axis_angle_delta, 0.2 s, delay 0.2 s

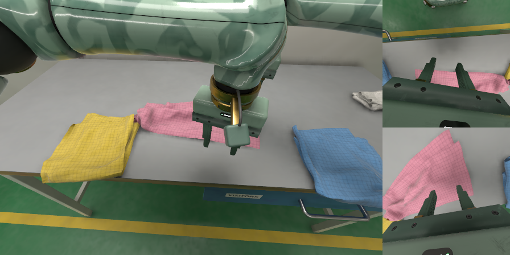R 618 -144 247, 0 3 -100, -35 -94 -2, 47. L 446 -62 246, 0 0 -100, 35 94 0, 47. Base. Head 0 48. Camera 252 0 515, 67 0 -74, 0 -100 0

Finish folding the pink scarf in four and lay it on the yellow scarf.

right position: 0.0 0.0 0.0
left position: 0.0 0.0 0.0
base: 2.9 -2.6 5.8
